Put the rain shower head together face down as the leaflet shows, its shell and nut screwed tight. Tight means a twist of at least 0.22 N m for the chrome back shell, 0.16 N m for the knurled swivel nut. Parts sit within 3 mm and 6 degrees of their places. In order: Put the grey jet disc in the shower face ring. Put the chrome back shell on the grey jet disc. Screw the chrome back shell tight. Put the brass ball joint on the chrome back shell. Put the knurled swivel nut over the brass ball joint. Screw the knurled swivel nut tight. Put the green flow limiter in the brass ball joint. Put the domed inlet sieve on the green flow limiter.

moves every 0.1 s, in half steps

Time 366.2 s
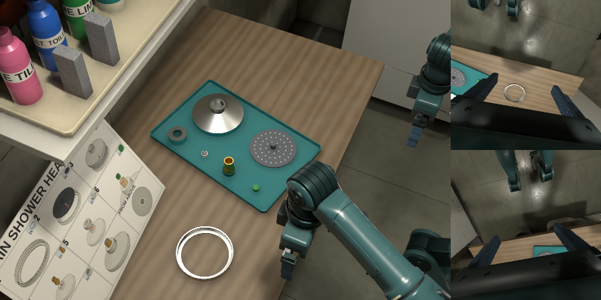C554 R599750447500600500459500409110e647709504 L527741369500600501458501409110e579707317

hold
B504501503
B513502510
B526505521
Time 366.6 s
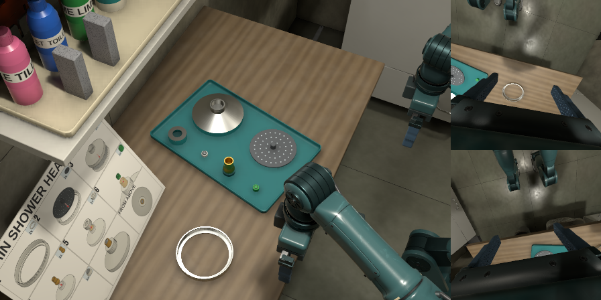C554 R595750446499600500460500408110e643709504 L525741367500600501460501409110e578707317

B539508531
B549510538
B556512544
B560514548
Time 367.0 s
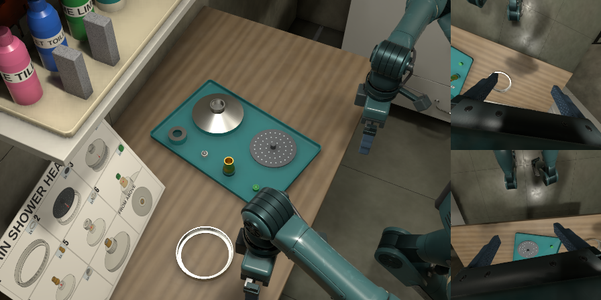C554 R568750442499600500472500404110e612709505 L507741354500600501471501404110e567707312

B562514550
B561513548
B556512545
B549511539
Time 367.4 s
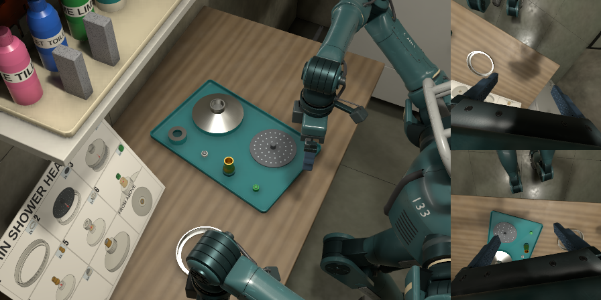C554 R536750432500600500485500401110e570709501 L488741337500600501485501401110e554707303

B539509532
B528506522
B515502512
hold
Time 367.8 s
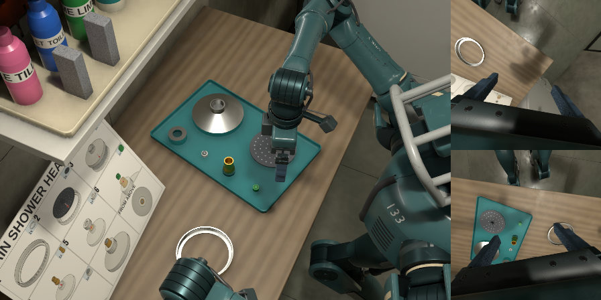C554 R524750426500600500491500400110e550709496 L481741329500600501490501400110e547707297

hold
hold
hold
hold
hold
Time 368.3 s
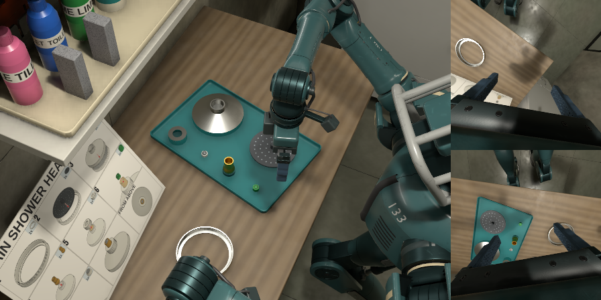C554 R524750426500600500491500400110e550709496 L482741329500600501490501400110e548707298

R501514518500496500460
R500528538500490500460
R500544561500488498460
R500556575500490500460
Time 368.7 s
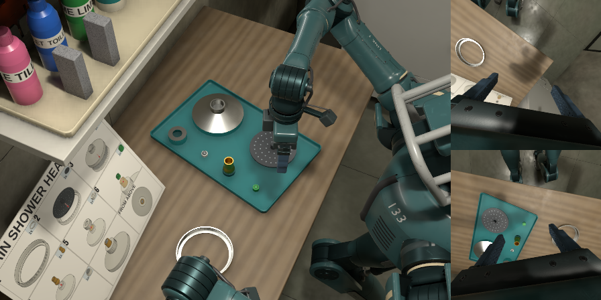C554 R524754432500600500496500400091e552714503 L482741329500600501490501400110e548707298

R501564583502490500460e536548569
R502566585502490500460e541548564
R500566583500488500461e543556562
R500566583500488500500e546556557
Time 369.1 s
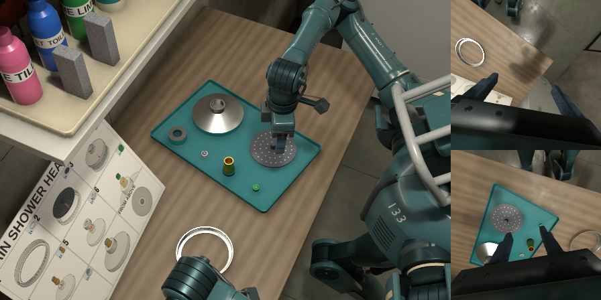C554 R524768450500600500503500400055e560725518 L482741329500600501490501400110e548707298

R501568581500490500500e549554549
R502566575502490500500e550548543
R502558559502490500500
R500546538500490500500
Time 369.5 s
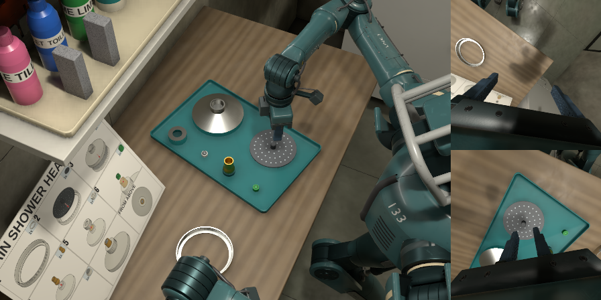C554 R524783467500600500513500401030e570736527 L482741329500600501490501400110e548707298

R499530520500494500500
R499516506
R500508500
R500506500
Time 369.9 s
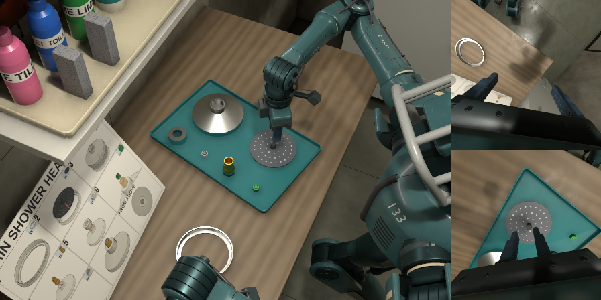C554 R524788470500600500515500401030e572738528 L482741329500600501490501400110e548707298

R500504500
hold
hold
hold
hold
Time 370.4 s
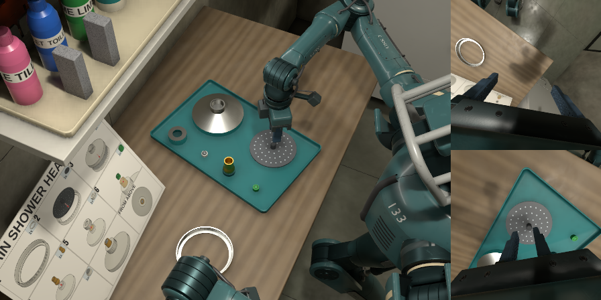C554 R524788470500600500515500401030e572738528 L482741329500600501490501400110e548707298

R499516494
R498530490498498502500
R498536490
R499536494
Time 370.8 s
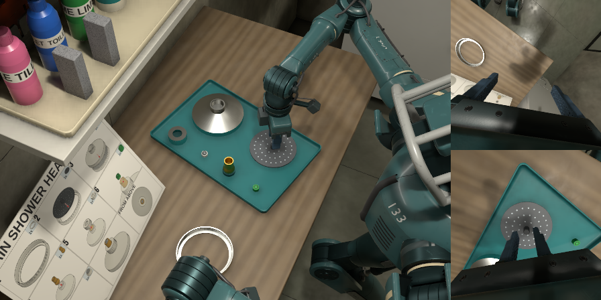C554 R524794468499600499516499401030e571740528 L482741329500600501490501400110e548707298

R497534496
R500530498
R500518500
hold
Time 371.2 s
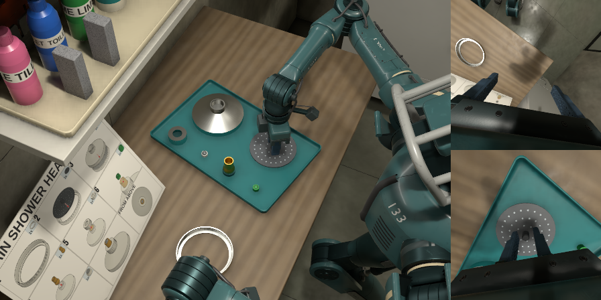C554 R524800468499600499516499401030e570742528 L482741329500600501490501400110e548707298

hold
R500500500500500502470
hold
hold
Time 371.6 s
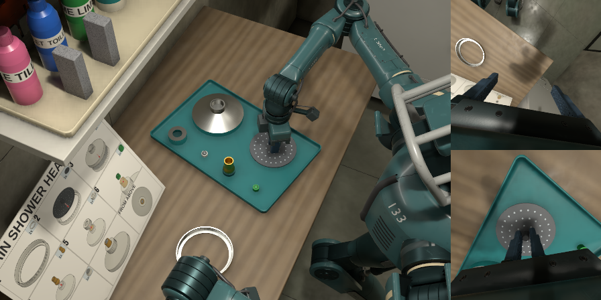C554 R524800468498600499516500401014e570742528 L482741329500600501490501400110e548707298

hold
hold
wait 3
R500488500
R500474498
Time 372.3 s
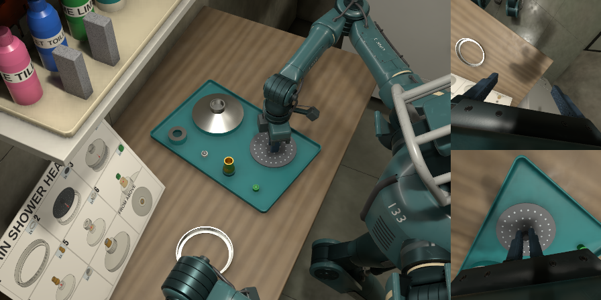C554 R524800468498600499516500401013e570742528 L482741329500600501490501400110e548707298

R491456485500498500500e486474488
R481442469
R467446445500498500500
R457460426500498500500
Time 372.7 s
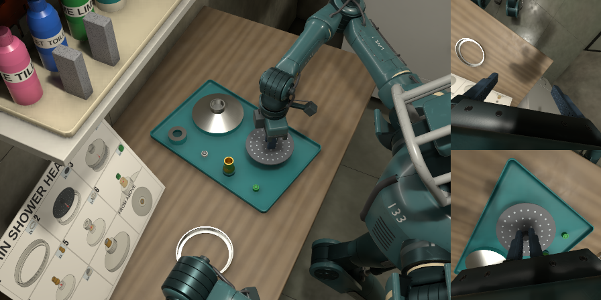C554 R520788461498600499517500401013e564736524 L482741329500600501490501400110e548707298

R452476415500496500500
R449484411e421474428
R449492411500498500500e429476425
R447496411e434482422
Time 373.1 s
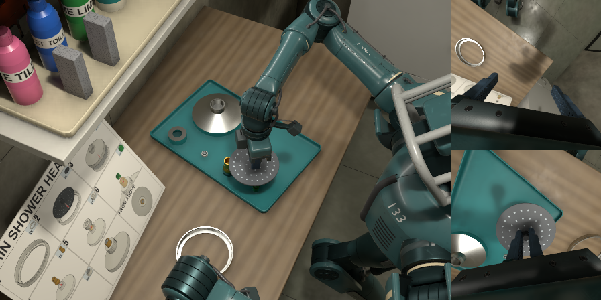C554 R509784442499600500519500402013e547730508 L482741329500600501490501400110e548707298

R447502411500498500500
R449504411498498502500
R449508411498498502500
R447510411
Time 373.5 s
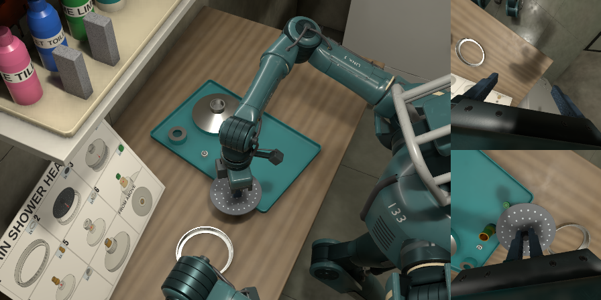C554 R498785423499600500520500402013e534729490 L482741329500600501490501400110e548707298

R447512411500496502500
R447514413
R450518415e476510403
R452522419498498500500
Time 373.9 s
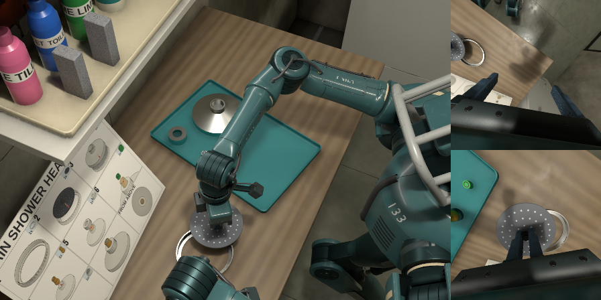C554 R489787406499600500522500402013e527732469 L482741329500600501490501400110e548707298

R461522434
R470522454500498502500
R483518481
R493514495500498502500
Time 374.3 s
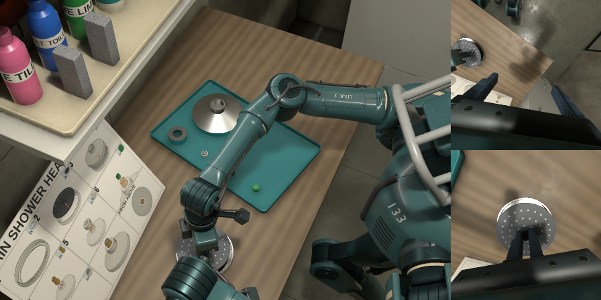C554 R481793393499600500523500403013e525736455 L482741329500600501490501400110e548707298

R498510500
R500506500
hold
R500502502
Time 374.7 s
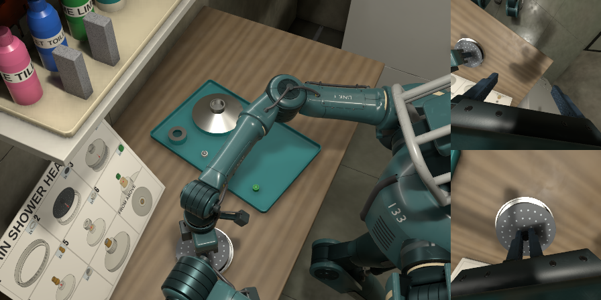C554 R481794393498600500524500403013e525737455 L482741329500600501490501400110e548707298

hold
hold
hold
R504500501
R507500503
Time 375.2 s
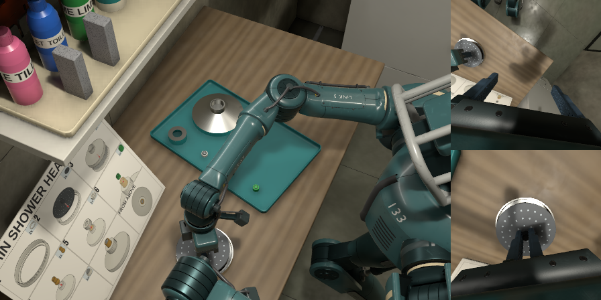C554 R482794393498600500524500403013e525737456 L482741329500600501490501400110e548707298

R505502503
R502504502
R500514502
R500520502
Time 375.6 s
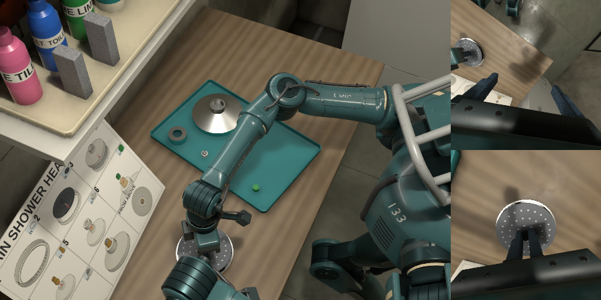C554 R482795394498600500524500403013e525737457 L482741329500600501490501400110e548707298

R500524500
R500522498
R502516500
R500508500500500500514
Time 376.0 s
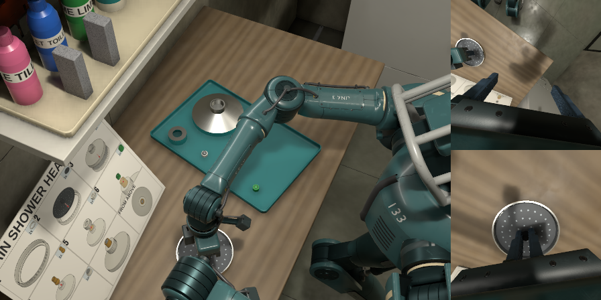C554 R482800394498600500524500403013e524740457 L482741329500600501490501400110e548707298

R500502500
R500502500
hold
hold
hold
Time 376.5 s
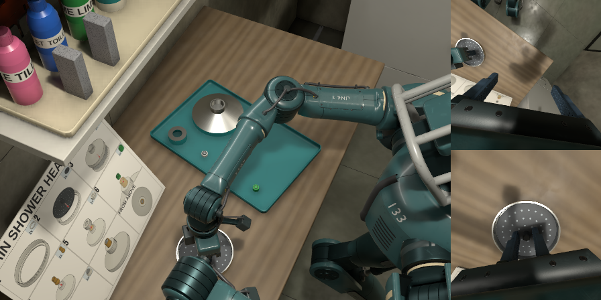C554 R482801394498600499524500403027e524740457 L482741329500600501490501400110e548707298

R500486500500506498500
R501470504500512498500
R501454520500514500500
R503448544500516500526
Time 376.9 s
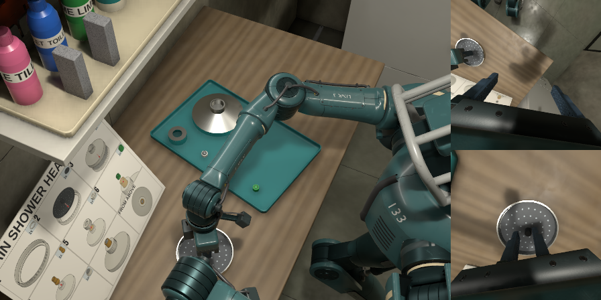C554 R482796395499600499519500402027e525737459 L482741329500600501490501400110e548707298

R503454570500516500500
R505464590500514500500
R506474600500514498500
R507478602500516498500
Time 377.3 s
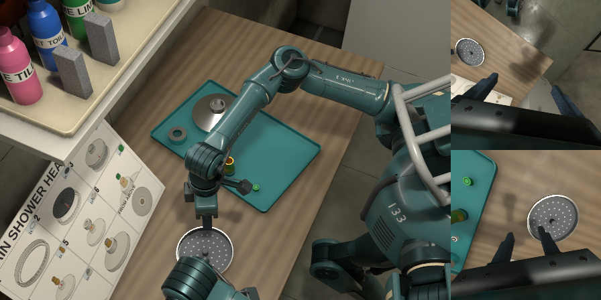C554 R483787414499600499506499400053e528732475 L482741329500600501490501400110e548707298

R507484602500514498500e532486584
R505486605500514500500
R505488605500514500500
R507490604500516498500
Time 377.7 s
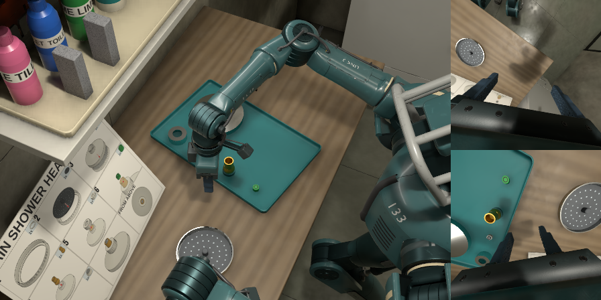C554 R484784433499600499496499400053e535730493 L482741329500600501490501400110e548707298

R507492604502516498500
R505494605502514500500
R505496605500514500500
R507496606500514500500e545502553
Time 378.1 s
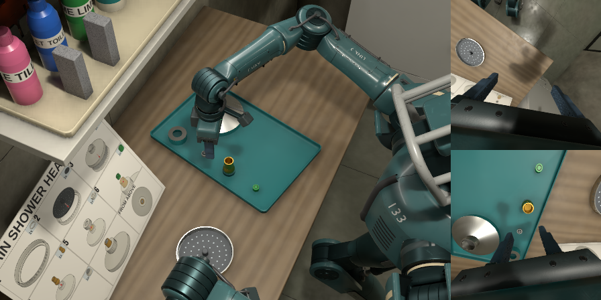C554 R485782459499600499484499401053e544732507 L482741329500600501490501400110e548707298

R507498604500514500500e544502547
R507500602500516500500e541508542
R505504605502516498500e538512536
R506506600502514500500e536512533
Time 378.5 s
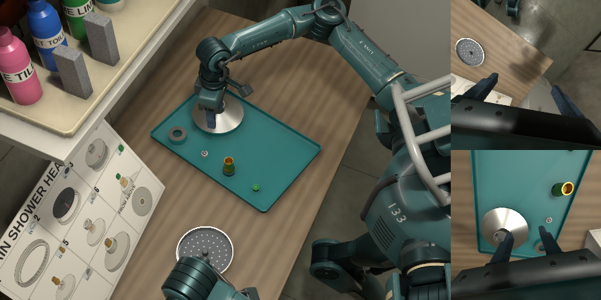C554 R486782478499600499474498403053e554734516 L482741329500600501490501400110e548707298

R505510580500514500500
R503514556500514500500
R501514530
R502512510502504500500
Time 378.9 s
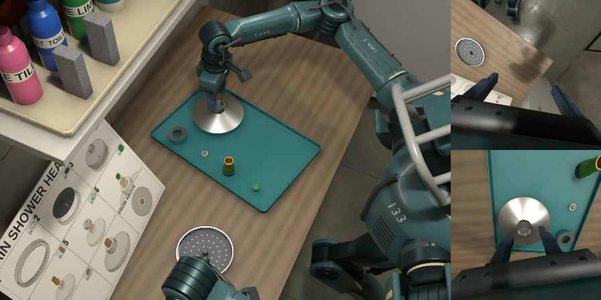C554 R487784494499600499465499407053e558736521 L482741329500600501490501400110e548707298

R500508500
R500506498500500500500
hold
R500502500
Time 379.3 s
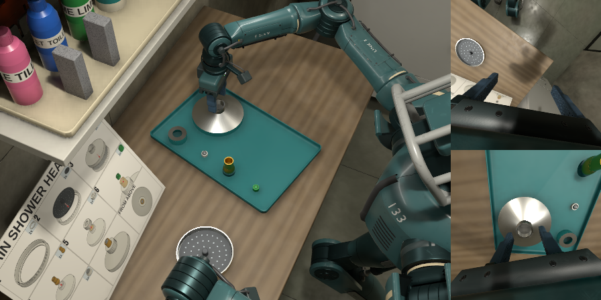C554 R487786494499600499464499407053e558736521 L482741329500600501490501400110e548707298

hold
R500502500
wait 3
R500512502
R501526504
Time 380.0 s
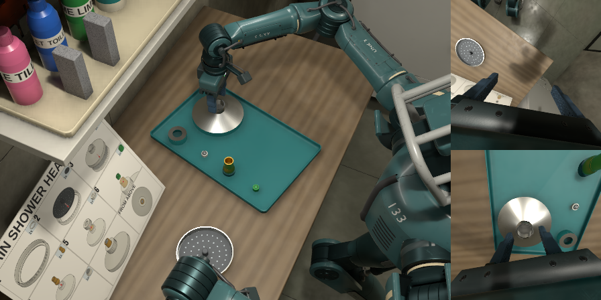C554 R487787494499600499464499407053e558737521 L482741329500600501490501400110e548707298

R503532504
R502528502
R500518502
hold
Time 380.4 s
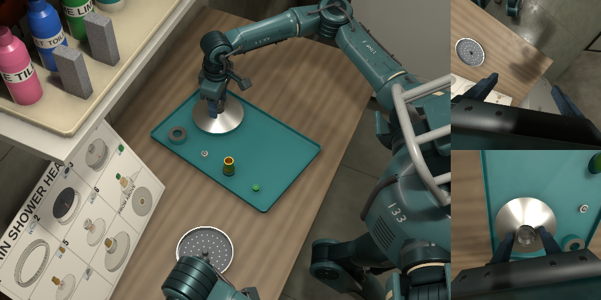C554 R488793495499600499464499407053e559739522 L482741329500600501490501400110e548707298

R500500500
R500498500500500500460
R500498500500500500460
R500500500500500500460
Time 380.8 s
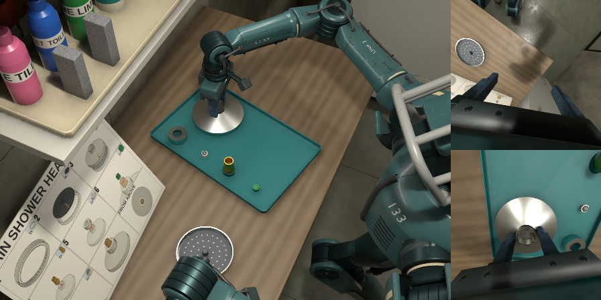C554 R488793495499600499464499407041e559739522 L482741329500600501490501400110e548707298

R500500498500500500460
hold
hold
R500500500
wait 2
R500488500500494500500
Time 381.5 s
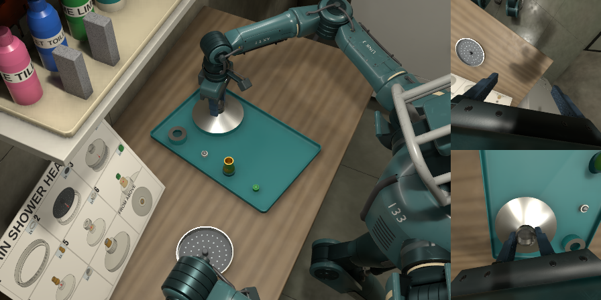C554 R487793495499600499464499407037e559739522 L482741329500600501490501400110e548707298

R499474496500488500500
R496452478500486500500
R495438456500486500500
R492442428500484500500e475466472
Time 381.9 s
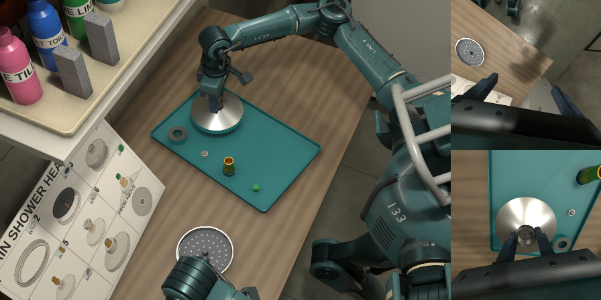C554 R487784490499600499473499404037e557736520 L482741329500600501490501400110e548707298

R493458408500484500500
R491472398502486500500
R491480394500486500500
R490488392500486500500
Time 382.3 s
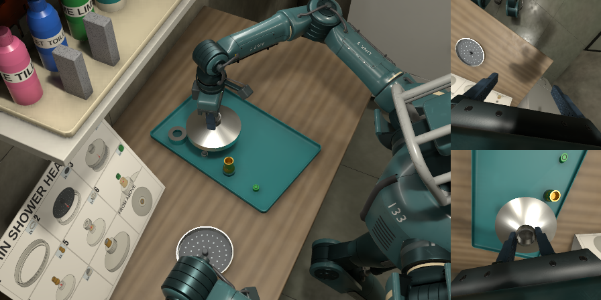C554 R485777469500600500484500401037e548731511 L482741329500600501490501400110e548707298

R490492392500486502500e456486444
R491496394498486502500e458484440
R491496394498486500500e459488436
R491500394500486500500e458492430
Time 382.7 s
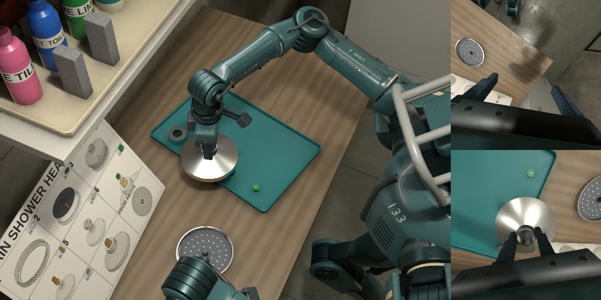C554 R484776446499600499495499400037e539728498 L482741329500600501490501400110e548707298

R490504392500486500500e461496425
R490506392500486500500e465500421
R491508394500486500500e468502418
R491510394498484502500
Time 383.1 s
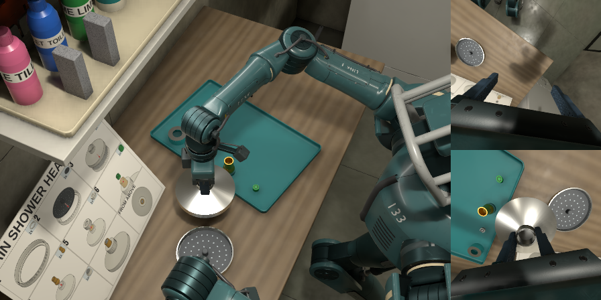C554 R482777423500600500505500400037e531728480 L482741329500600501490501400110e548707298

R491514394498484502500
R491520394500486500500
R490524400500486500500
R494530424500486502500
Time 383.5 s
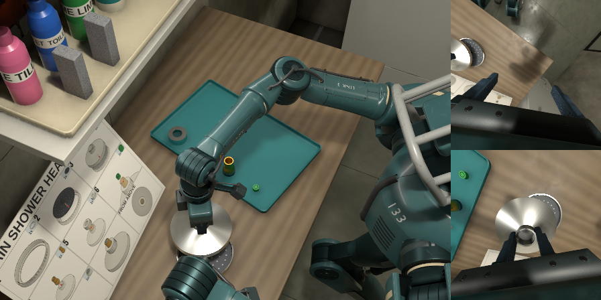C554 R480782400500600500516500401037e526731460 L482741329500600501490501400110e548707298

R496530450500486502500
R496524476
R497514492
R500508502
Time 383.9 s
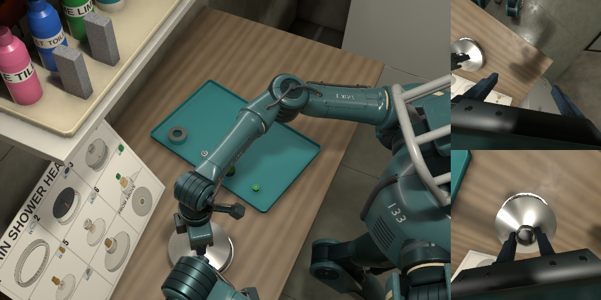C554 R479787393499600500523500403037e526734453 L482741329500600501490501400110e548707298

R500506502
hold
R500500500
hold
hold
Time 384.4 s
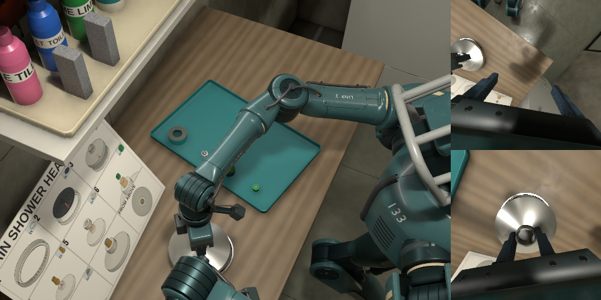C554 R479788394499600500522500403037e525735454 L482741329500600501490501400110e548707298

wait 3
R502500502
hold
R500498500
hold
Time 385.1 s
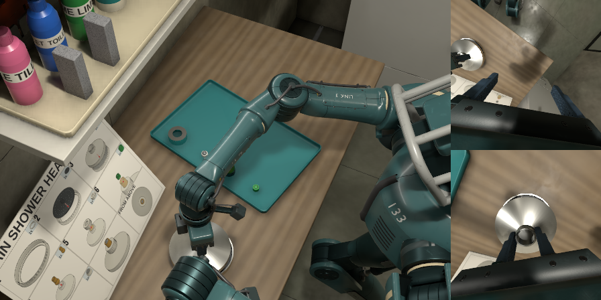C554 R479788394499600500522500403037e525735454 L482741329500600501490501400110e548707298

hold
R508500501
R516500499
R514500500
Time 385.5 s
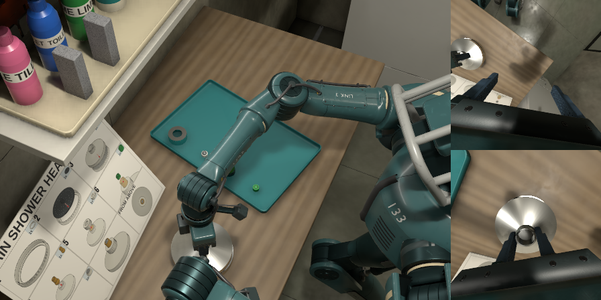C554 R481788394499600500522500403037e525734455 L482741329500600501490501400110e548707298

R508504499
R504508499
R502512500
R500514500
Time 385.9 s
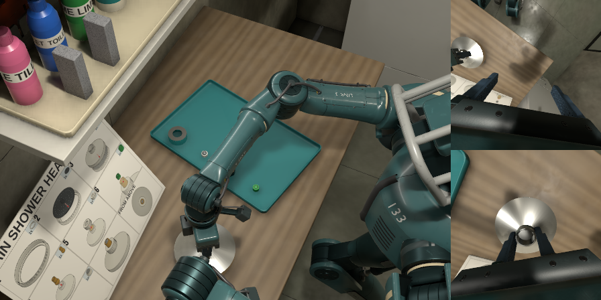C554 R482789394499600500522500403037e525735456 L482741329500600501490501400110e548707298

R498514500
R500510502
R500504502500502500500
R500504500500516500500
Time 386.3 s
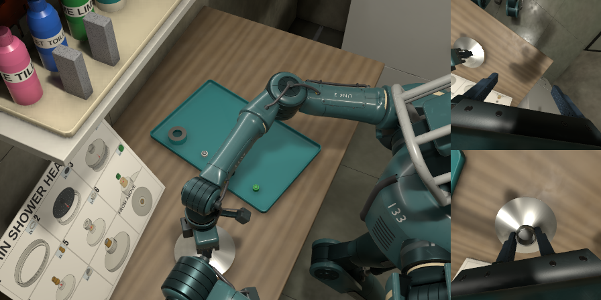C554 R482792394499600499522500402037e525736456 L482741329500600501490501400110e548707298

R500504500500536500500
R500504500500568500500e504488497
R500504500500596500500
R500504500500608500500
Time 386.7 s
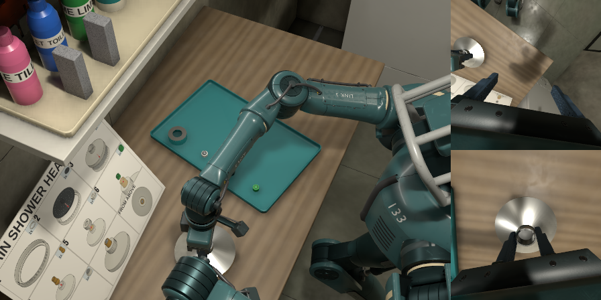C554 R482792394499600499475499403037e526734456 L482741329500600501490501400110e548707298

R500504500500610500500
R500504500500612500500
R500502500500612500500
R500502500498612500500
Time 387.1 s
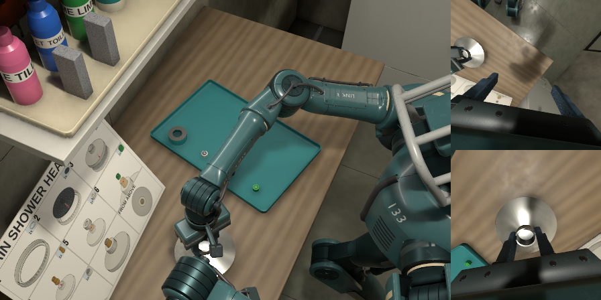C554 R482792394500600500417499444037e526732455 L482741329500600501490501400110e548707298

R500502500498612502500e506480499
R500502500500610502500
R500502498500610500500
R498502498498612502500
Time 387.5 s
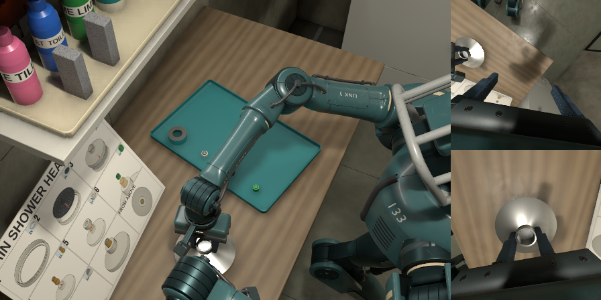C554 R482792394500600500405500533037e527729454 L482741329500600501490501400110e548707298

R498502500498612502500
R498502500500610502500
R500502500500610500500e509480490
R500502500500612500500
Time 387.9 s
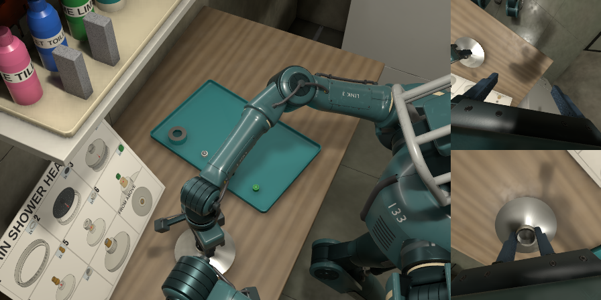C554 R482793394500600499460500592037e528726453 L482741329500600501490501400110e548707298

R500502500500612500500
R500502500500612500500
R500502500500610500500
R500502500498610500500
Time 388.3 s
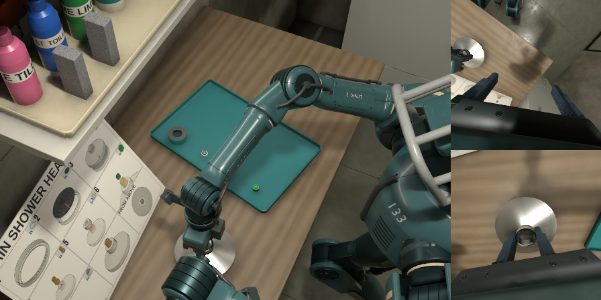C554 R482793394500600500532501595037e530722450 L482741329500600501490501400110e548707298

R500502500498612500500
R500502500500612500500e505490493
R500502500500604502500e502498500
R500498500500568502500
